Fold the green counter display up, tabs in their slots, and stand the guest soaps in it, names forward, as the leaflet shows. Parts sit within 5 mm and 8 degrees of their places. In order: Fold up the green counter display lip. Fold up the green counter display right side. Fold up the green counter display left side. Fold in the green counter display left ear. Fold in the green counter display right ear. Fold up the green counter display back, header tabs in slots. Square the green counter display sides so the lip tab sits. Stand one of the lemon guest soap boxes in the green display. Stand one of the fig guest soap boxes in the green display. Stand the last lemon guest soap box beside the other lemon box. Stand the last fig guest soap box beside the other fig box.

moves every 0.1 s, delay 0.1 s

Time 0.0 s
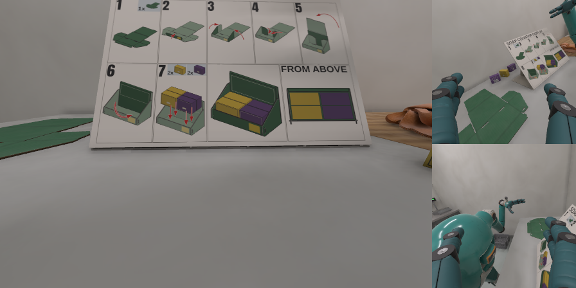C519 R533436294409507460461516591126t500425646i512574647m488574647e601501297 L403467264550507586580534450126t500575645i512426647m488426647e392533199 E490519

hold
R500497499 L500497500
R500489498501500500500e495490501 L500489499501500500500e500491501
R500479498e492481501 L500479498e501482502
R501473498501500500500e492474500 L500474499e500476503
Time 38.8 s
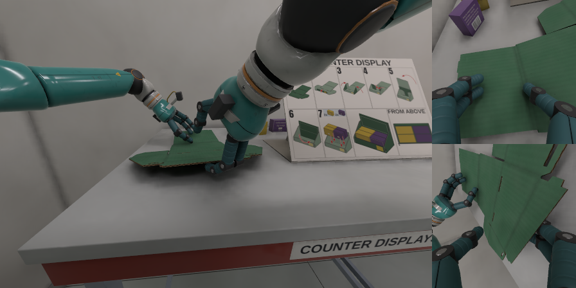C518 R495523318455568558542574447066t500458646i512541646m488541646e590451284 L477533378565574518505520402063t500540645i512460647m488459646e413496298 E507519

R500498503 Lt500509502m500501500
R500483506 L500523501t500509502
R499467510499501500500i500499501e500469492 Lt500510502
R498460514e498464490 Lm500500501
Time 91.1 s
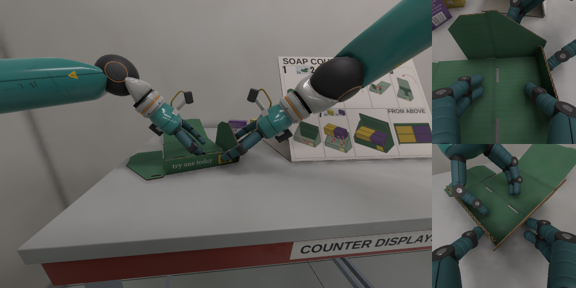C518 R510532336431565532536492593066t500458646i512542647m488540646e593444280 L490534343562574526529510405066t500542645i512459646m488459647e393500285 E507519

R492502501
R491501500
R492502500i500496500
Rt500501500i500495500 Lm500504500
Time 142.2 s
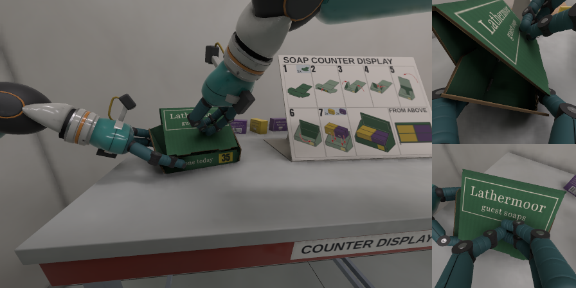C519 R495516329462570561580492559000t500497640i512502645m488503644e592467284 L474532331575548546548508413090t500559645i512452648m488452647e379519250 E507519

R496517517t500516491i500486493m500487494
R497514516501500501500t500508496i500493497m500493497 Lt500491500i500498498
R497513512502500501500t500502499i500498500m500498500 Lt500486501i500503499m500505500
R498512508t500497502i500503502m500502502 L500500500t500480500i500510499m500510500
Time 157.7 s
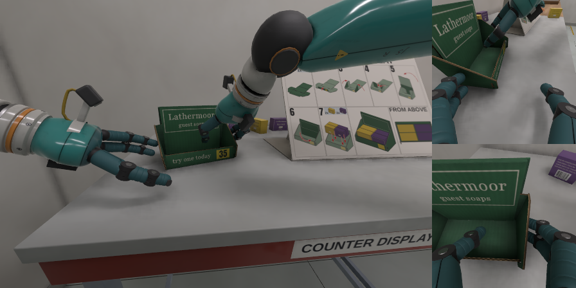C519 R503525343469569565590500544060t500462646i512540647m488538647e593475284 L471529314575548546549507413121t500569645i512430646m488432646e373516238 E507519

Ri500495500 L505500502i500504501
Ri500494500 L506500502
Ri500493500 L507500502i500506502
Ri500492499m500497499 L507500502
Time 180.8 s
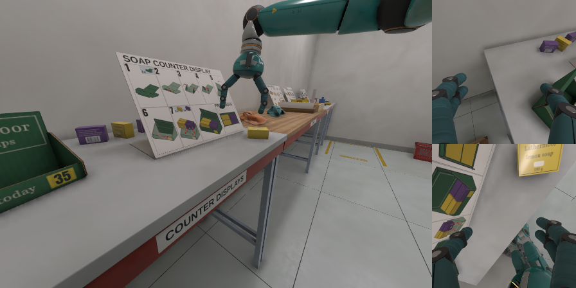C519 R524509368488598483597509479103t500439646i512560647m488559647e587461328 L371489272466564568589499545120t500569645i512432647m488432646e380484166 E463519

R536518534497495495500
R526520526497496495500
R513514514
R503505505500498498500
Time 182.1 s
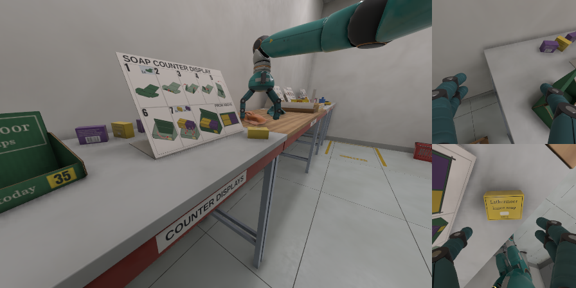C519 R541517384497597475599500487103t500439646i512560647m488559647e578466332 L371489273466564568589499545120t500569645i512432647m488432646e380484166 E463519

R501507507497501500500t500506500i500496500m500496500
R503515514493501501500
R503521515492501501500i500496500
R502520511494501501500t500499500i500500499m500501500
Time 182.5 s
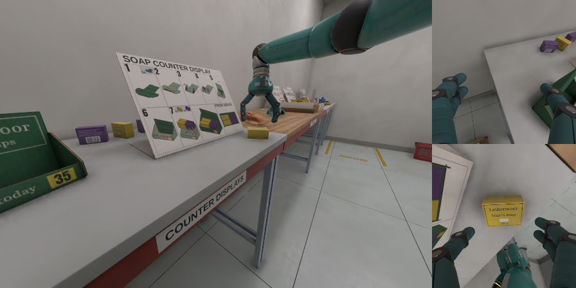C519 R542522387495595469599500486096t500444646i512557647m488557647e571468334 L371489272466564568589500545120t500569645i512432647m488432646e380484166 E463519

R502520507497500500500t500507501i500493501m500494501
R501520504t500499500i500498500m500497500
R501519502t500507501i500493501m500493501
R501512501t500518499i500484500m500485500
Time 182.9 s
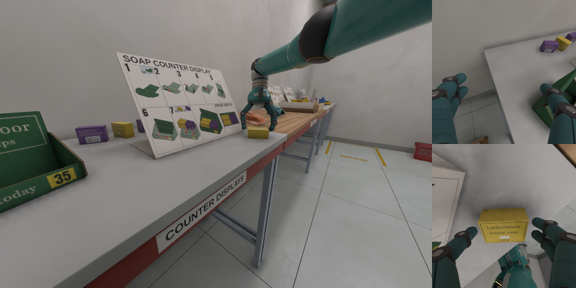C519 R542530389494593464599500486089t500447646i512553647m488553647e556472336 L371489273466564568589499545120t500569645i512432647m488432646e380483166 E463519

Rt500502500i500497500m500498500
Rt500494499i500505499m500504499
R500500500t500488499i500509499m500509499
Rt500493499m500506499
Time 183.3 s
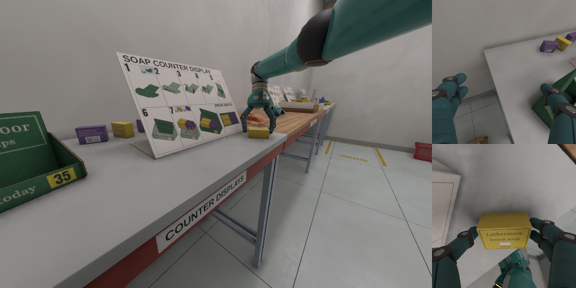C519 R542532389495593465599500486087t500447646i512551647m488551647e555473336 L371489273466564568589499545120t500569645i512432647m488432646e380484166 E463519

Rt500505500i500495500m500497500
Rt500509500i500495500
Ri500494500
Rt500503500i500495500m500496500
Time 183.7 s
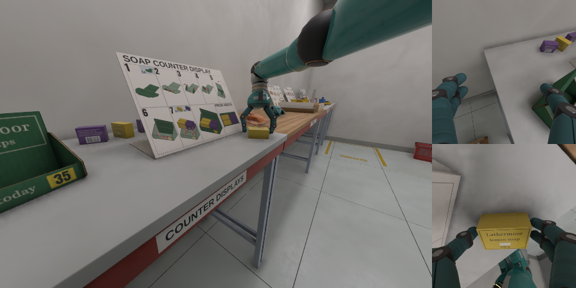C519 R542533389495593465599500486081t500451646i512549646m488550647e555473336 L371489273466564568589499545120t500569645i512432647m488432646e380484166 E463519

Ri500495500m500496500
Ri500495500m500496500
Rt500501500i500495500m500496500
Rt500503500i500495500m500496500
Rt500504500i500501500m500496500
Rt500499500i500501500m500495500
Rt500503500i500497500m500498500
Rt500510499i500491499m500493499
Rt500517499i500486499m500489499
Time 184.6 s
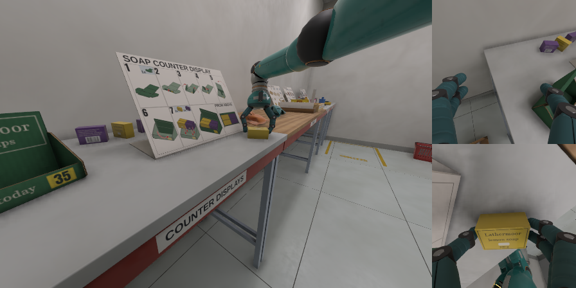C519 R542533389495593465599500486071t500454645i512542646m488542647e555473336 L371489273466564568589499545120t500569645i512432647m488432646e380484166 E463519

Rt500518498m500487498
Rt500519498i500485499m500486499
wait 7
R501499500
hold
hold
hold
R500493500503502500500
R501486499506503499500
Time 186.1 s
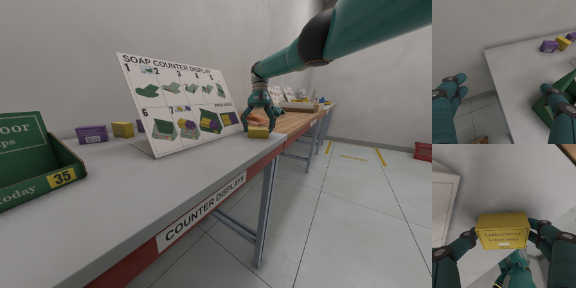C519 R542531390495594466599500485071t500454645i512542646m488542647e559473336 L371489273466564568589499545120t500569645i512432647m488432646e380483166 E463519

R504485498509504498500
R503489499513505498500
R502492499515506497500
R503492499517507496500
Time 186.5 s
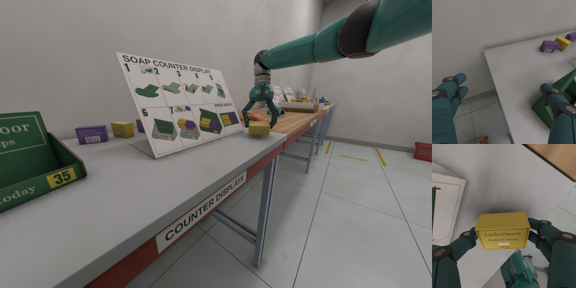C519 R544527390497598482598499479071t500455645i512542646m488542647e575470333 L371489273466564568589499545120t500569645i512432647m488432646e380484166 E463519

R504493498522509495500
R504493498526510493500
R503494497526510492500
R502496498525511490500
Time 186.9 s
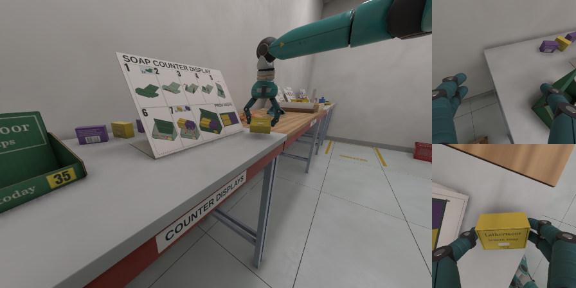C519 R546524391509598520593499464071t500455645i512542647m488542647e593462325 L371489273466564569589499545120t500569645i512432647m488432646e380484166 E463519

R502499499525511489500
R502502500525510488500
R503504500525511487500e493508505
R502506501525511486500e484513510
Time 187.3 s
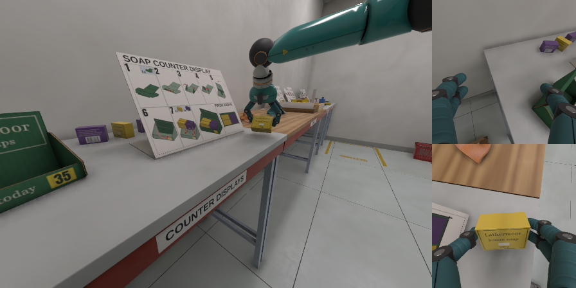C519 R547523391527583548587499451071t500455645i512542647m488542647e595461324 L371489273466564568589499545120t500569645i512432647m488432646e380484166 E463519

R501507502524511484500e478522513
R501509503524511483500
R502512504523511482500
R502509504520509484500e468522511
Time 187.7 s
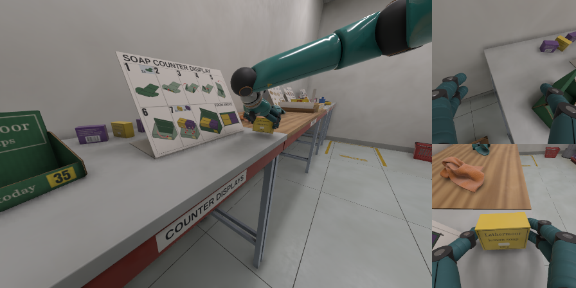C519 R549526392553553566578500437071t500455645i512542647m488542647e587470329 L371488273466564568589499545120t500569645i512432647m488432646e380483166 E463519

R501505502512505490500e478509507
hold
hold
hold
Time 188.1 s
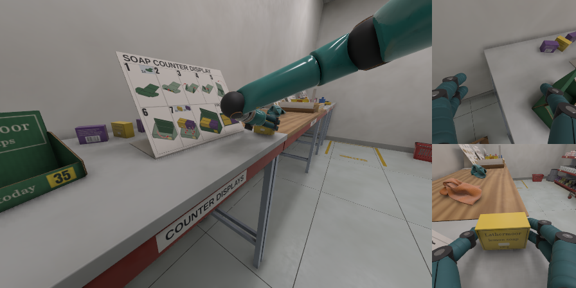C519 R549527393563536569574500432071t500455645i512542647m488542647e578475332 L371488273466564568589499545120t500569645i512432647m488432646e380483166 E463519

R500501500
R500503500
R500505500e497499501
R500506500e496497501
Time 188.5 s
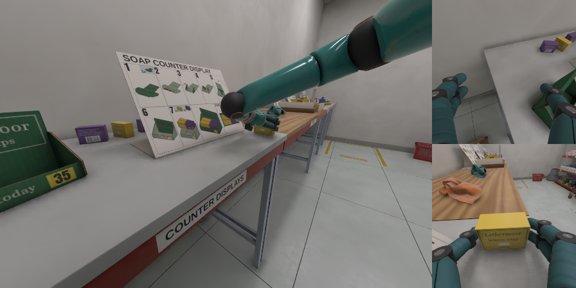C519 R549528393563536569574500432071t500455645i512542647m488542647e578476332 L371488273466564568589499545120t500569645i512432647m488432646e380483166 E463519

R500505500e496497501
R500507499e496499501
R500500500e501501500
R500499500
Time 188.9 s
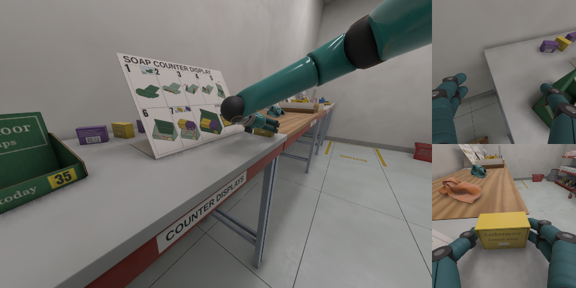C518 R549530393563535569574501432071t500455645i512542646m488542647e576475333 L371489272466564568589499545120t500569645i512432647m488432646e380484166 E463519

hold
L500498500
hold
hold
Rt500511499i500491499m500492499
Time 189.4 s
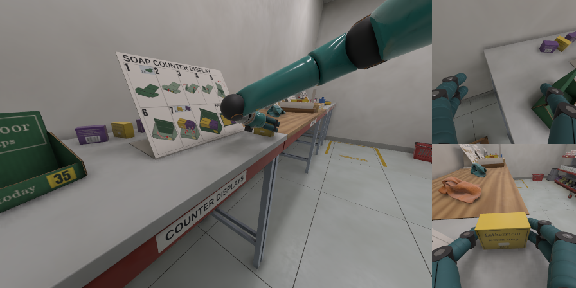C519 R549529393563536569574500433072t500454645i512543646m488543647e577475332 L371488273466564568589499545120t500569645i512432647m488432646e380483166 E463519

Rt500502500i500498500m500499500
Rt500499500i500501500m500501500
Rt500498500i500503500m500503500
Rt500497500i500504500m500504500
Rt500494500i500507500m500507500
Rt500493500i500507500m500507500
Rt500496500
Rt500499500
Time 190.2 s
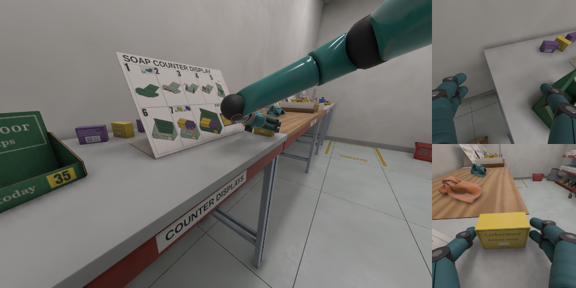C519 R549529393563536569574500433088t500446645i512551647m488551647e577475332 L371488273466564568589499545120t500569645i512432647m488432646e380483166 E463519

hold
R500495499
R499483498e500484501
R498472497500502501500e499474501
R498470497500505505500e499475500
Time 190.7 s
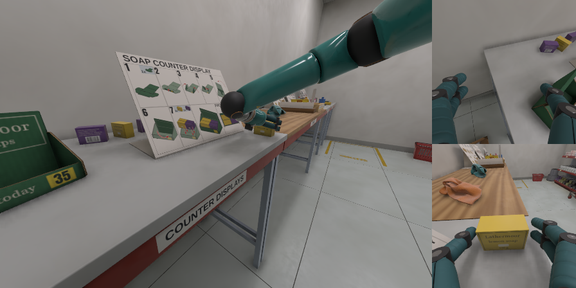C519 R549526393563536569574500433088t500447645i512552647m488552647e577472332 L371488273466564568589499545120t500569645i512432647m488432646e380483166 E463519

R499474499499511510500
R499481501499518517500
R499485503499523522500
R500487504499524524500
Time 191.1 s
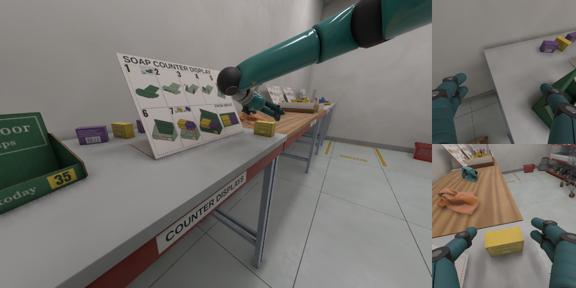C519 R549515392567549555558512419088t500447645i512552647m488552647e576464333 L371489273466564568589499545120t500569645i512432647m488432646e380484166 E463519

R501489504499524524500
R502490505499525524500
R503491505499525524500
R503492505499524524500
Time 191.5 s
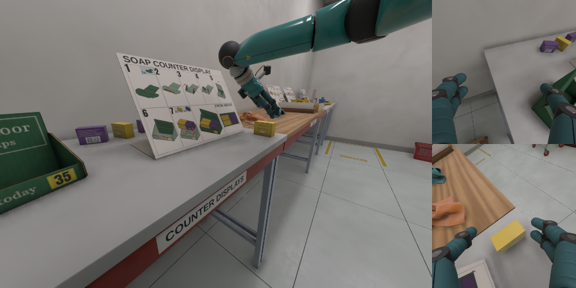C519 R549511393563570533523524406088t500447645i512552647m488552647e575463333 L371489273466564568589499545120t500569645i512432647m488432646e380484166 E463519

R503493505499524524500
R503495504499525524500
R504497504499525524500
R504500504499524524500
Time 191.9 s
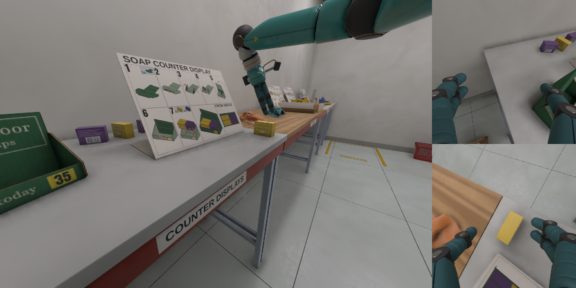C519 R550509394542590512479523405088t500447645i512552647m488552647e576462332 L371489273466564568589499545120t500569645i512432647m488432646e380484166 E463519

R504502503499524524500
R504504502499525524500
R503504501499521520500
R502502500499511511500
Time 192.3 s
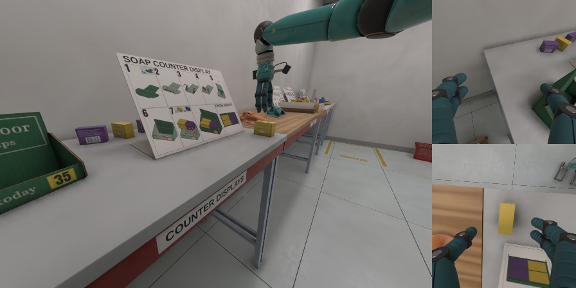C519 R551511395506600500437504423088t500447645i512552647m488552647e584462330 L371489273466564568589499545120t500569645i512432647m488432646e380484166 E463519

hold
R499500500
hold
hold
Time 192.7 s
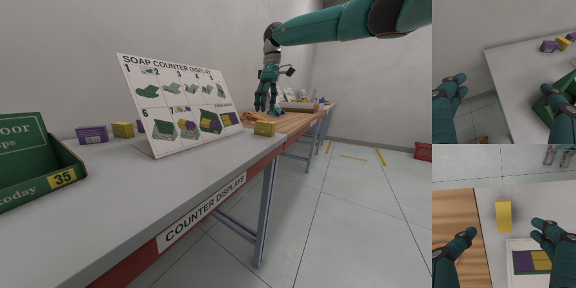C519 R551511395500600499432500427088t500447645i512552647m488552647e584462329 L371489273466564568589499545120t500569645i512432647m488432646e380484166 E463519

R501513500t500504500i500497500m500498500
R501526499501499500500t500513500i500489500m500490500
R502529499t500513500i500488500m500489500
R502524499i500488500m500489500
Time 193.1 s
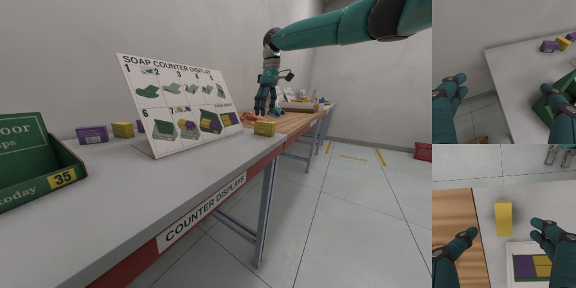C519 R551516395501600500433500426081t500451645i512549647m488549647e586464329 L371489273466564568589499545120t500569645i512432647m488432646e380484166 E463519

R501521500i500488500m500488500
R500517500t500503500i500495500m500490500
R500510500t500504500i500495500m500495500
Rt500504500i500497500m500496500
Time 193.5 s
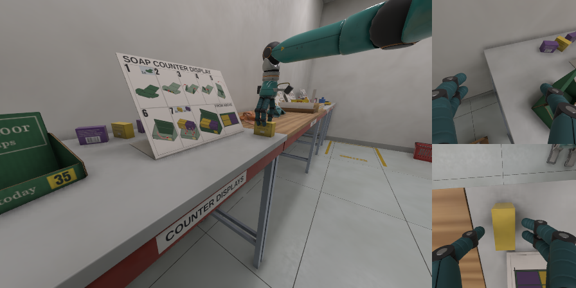C519 R552525395501600500433501426058t500460645i512535647m488536647e587467329 L371489273466564568589499545120t500569645i512432647m488432646e380484166 E463519

Rt500505500
Rt500503500m500497500
Rt500503500i500497500m500496500
Rt500505500i500495500m500494500
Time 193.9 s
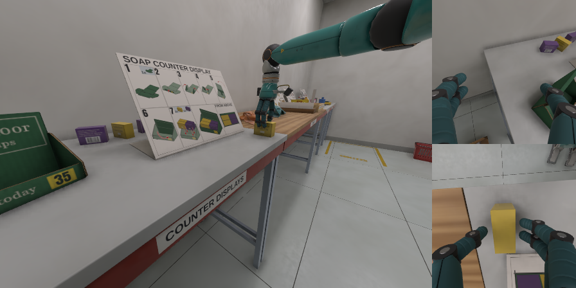C519 R552526395500600500433501426050t500465646i512533647m488532647e587467329 L371489273466564568589499545120t500569645i512432647m488432646e380484166 E463519

Rt500505500i500495500m500494500
Rt500505500i500495500m500494500
Rt500505500i500495500m500494500
Rt500505500i500495500m500494500
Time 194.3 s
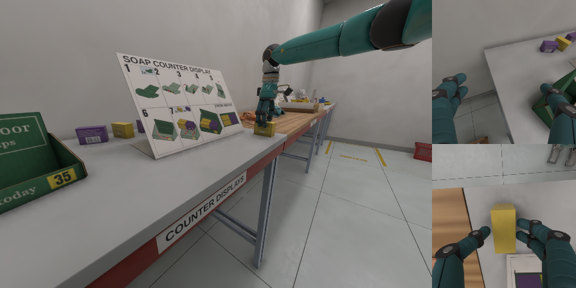C519 R552526395500600500433501426040t500470646i512528647m488526647e587467329 L371489273466564568589499545120t500569645i512432647m488432646e380484166 E463519

Rt500505500i500495500m500494500
Rt500505500i500495500m500499499
Rt500500499i500495500m500499499
Rt500506498i500496499m500494498
Rt500512496i500492497m500488497
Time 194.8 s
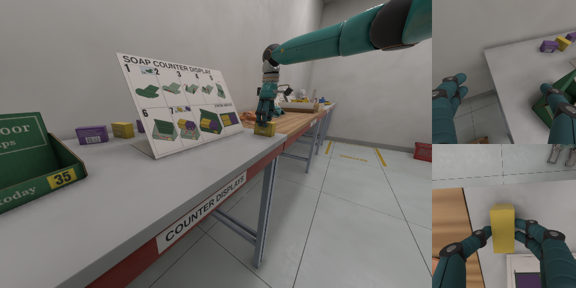C519 R552526395500600500433501426033t500473646i512523647m488523647e587467329 L371489273466564568589499545120t500569645i512432647m488432646e380484166 E463519

Rt500517495i500489496m500486496
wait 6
R500491500
R498481499
R491471492501496501500
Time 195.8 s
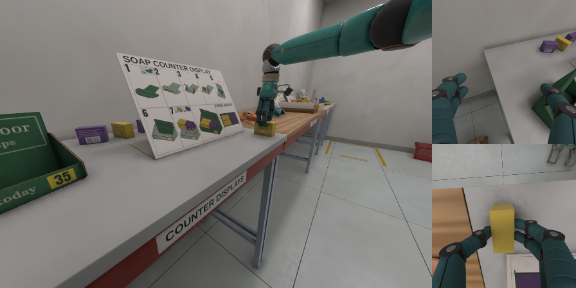C519 R552525395501600500433500426030t500475645i512522646m488521647e587467329 L371489273466564568589499545120t500569645i512432647m488432646e380484166 E463519

R481466482502491501500
R471468473504484501500
R464475467505479501500
R460481464505478501500
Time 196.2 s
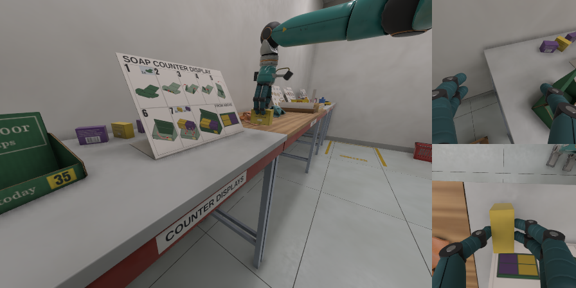C519 R544512388499600504443503418030t500475645i512522646m488521647e590461327 L371489273466564568589499545120t500569645i512432647m488432646e380484166 E463519

R459484462504480501500
R458486462504482501500e497495501
R458487462504483501500e491495504
R457489462503484501500
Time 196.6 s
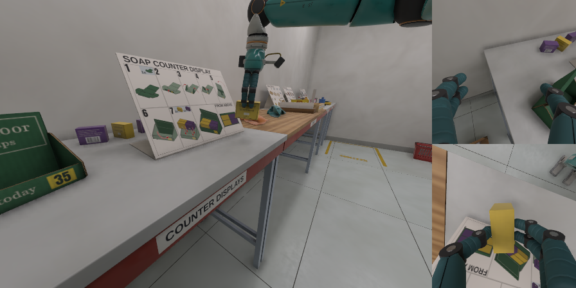C519 R526504373496599511470510405030t500475645i512522646m488521647e591458326 L371489273466564568589499545120t500569645i512432647m488432646e380484166 E463519

R457490462503484501500
R457492462503485501500
R457491462503485501500
R457492462503485501500
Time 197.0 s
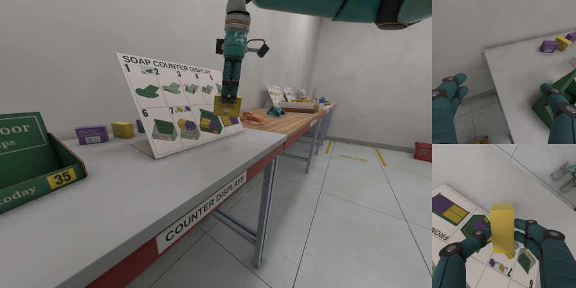C519 R508500357492598516493515401030t500475645i512522646m488521647e584459329 L371489273466564568589500545120t500569645i512432647m488432646e380484166 E463519

R457493462503486501500
R457494462503486501500
R457495462503486501500e459501508
R457495463503486501500e456498505
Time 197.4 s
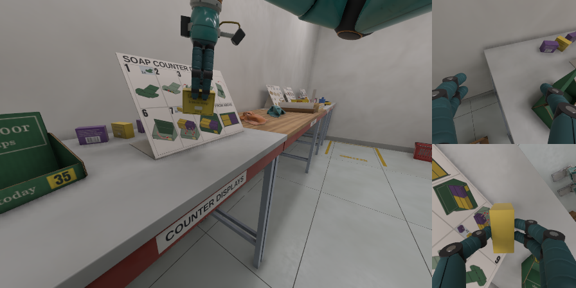C519 R489497341487597518514520403030t500475645i512522646m488521647e568461334 L371489273466564568589500545120t500569645i512432647m488432646e380484166 E463519

R457495462503485501500
R457495463503485501500
R457497463503485501500
R456497463504485501500
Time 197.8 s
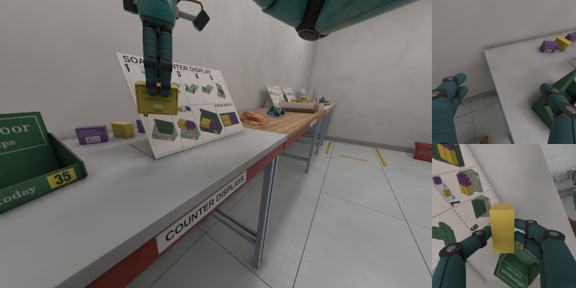C519 R470495325482596520534525409030t500475645i512522646m488521647e549461336 L371489273466564568589500545120t500569645i512432647m488432646e380484166 E463519

R456498463504484501500
R456500464504483501500
R456500464505482502500
R456502465505481502500
